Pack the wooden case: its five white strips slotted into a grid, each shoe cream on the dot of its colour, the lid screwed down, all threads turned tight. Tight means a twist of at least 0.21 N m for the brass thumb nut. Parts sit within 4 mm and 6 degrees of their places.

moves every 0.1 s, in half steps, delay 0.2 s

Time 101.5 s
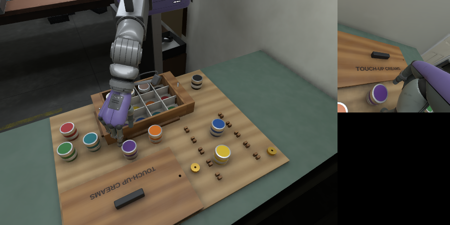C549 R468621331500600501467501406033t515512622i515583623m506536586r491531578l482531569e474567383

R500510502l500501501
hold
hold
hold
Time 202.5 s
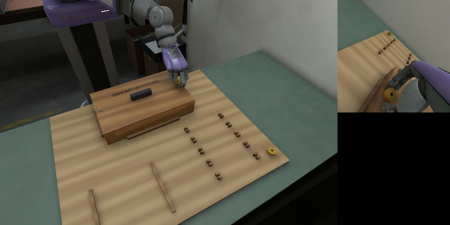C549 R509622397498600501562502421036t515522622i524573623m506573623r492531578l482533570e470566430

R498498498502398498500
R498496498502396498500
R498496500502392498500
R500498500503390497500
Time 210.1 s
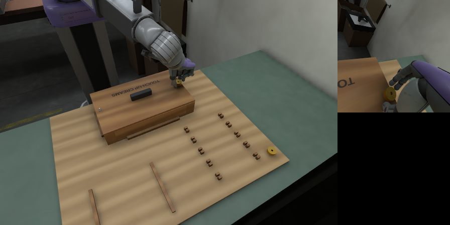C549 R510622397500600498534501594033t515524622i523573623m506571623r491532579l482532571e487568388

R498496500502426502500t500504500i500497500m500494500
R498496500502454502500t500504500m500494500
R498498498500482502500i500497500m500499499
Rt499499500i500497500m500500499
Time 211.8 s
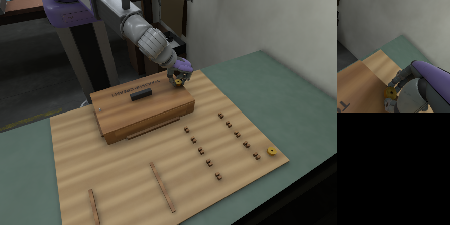C549 R509623396499600500594501535019t515531622i523566623m506563623r491529571l484530561e468567404

R498498502498606498500r500500496l500501499
R498496502498602498500
R498496502498596498500
R500498502498594498500r500500496l500501499
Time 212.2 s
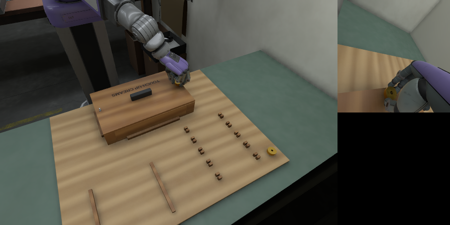C549 R509623397499600501590502457019t515531622i523566623m505563623r492528567l484530558e466567424

R500498500498596498500
R500498500498600498500
R500498500498606500500
R500498498498610500500
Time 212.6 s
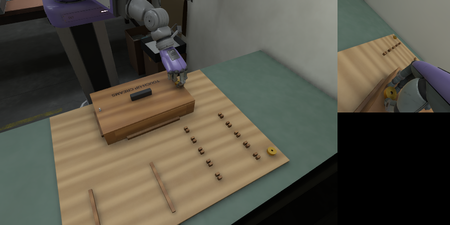C549 R509623397500600501541501409019t515531622i523566623m505563623r492529565l483531556e476567435

R502498498498612500500
R500498498498612502500
R500498498500612502500
R500498498500612502500
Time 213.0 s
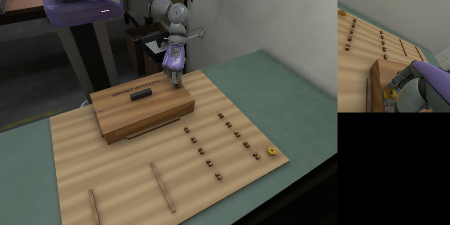C549 R509623397501600500462500407019t515530622i523566623m505563623r492529564l483531556e497568435

R499498496500610502500
R499498496500606502500t502511497i500497499m500495498
R497496497500592502500t501503499i500499500m500499499r500500499
R497496497502568502500t501500500i500501500m500501500r500500501
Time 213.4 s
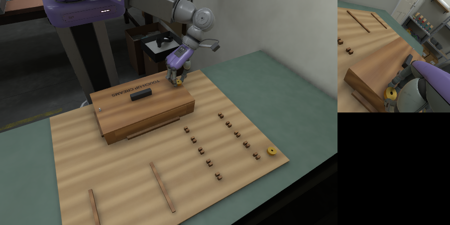C549 R509623397501600499407500464019t514530622i523566623m505563623r492529564l483531556e513568421

R498498498502538500500t501500500r499500500
R498498498500514500500t501500500i500502500r500500499
Rt502500500i500502500m500501500r500500499
Rt502498499i500504500m500503499
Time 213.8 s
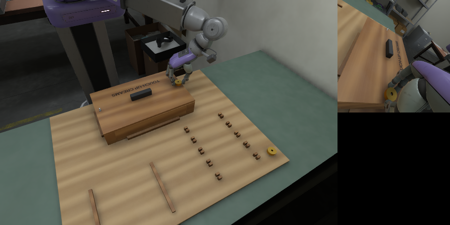C549 R509622397500600500400500505023t513528622i523567623m505565623r492528565l483531556e516568413

Rt502494499i500507500m500509499r500500503l500500502
Rt502493499m500507499l500500508
Rt501496500i500503500m501505500r500502509l500499508
R498498500500488500500t500499500i500499500l500500506
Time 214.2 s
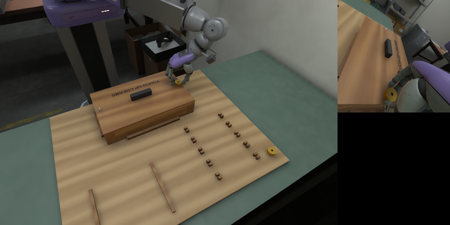C549 R509622397500600500400500506032t515524622i523572623m505571622r492528566l483531557e516568412

R498496500500462500500r500501505l500500506
R498496500500434500500r499501503
R496496501500410500500r499501503l499502506
R496496501500394498500
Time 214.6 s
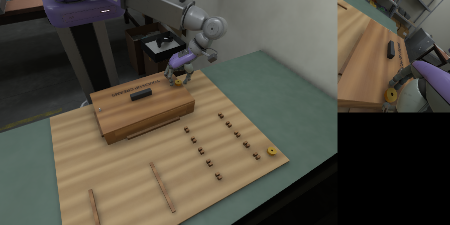C549 R509622397500600500401500487037t515521621i523573623m506573623r492530575l483531566e514568419

R498496500500392498500r500501502l500501502
R498498500500390500500l500500501
R498498500498390500500
R498498500498390498500
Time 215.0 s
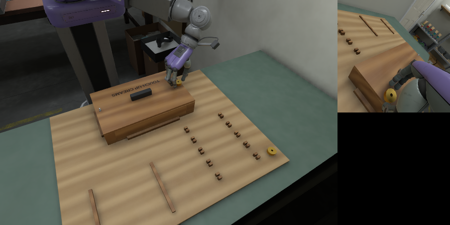C549 R509622396500600501438501421036t515522621i523572623m506573623r491532578l482532570e500567433

R498498502499390496500
R496498501500392498500
R496498501500396498500
R498498500502400498500
